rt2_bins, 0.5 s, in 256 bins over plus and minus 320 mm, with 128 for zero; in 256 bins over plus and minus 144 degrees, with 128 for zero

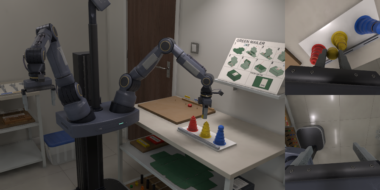R 282 -429 326, 0 0 -100, 0 -100 0, 110. L 456 481 132, -1 0 -100, 79 -61 -1, 30. Base. Camera 1526 -768 754, -77 56 -30, 59 81 1

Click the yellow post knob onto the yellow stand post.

0 128 128 128 128 128 128 0 137 125 127 128 128 128 209 128 128 128
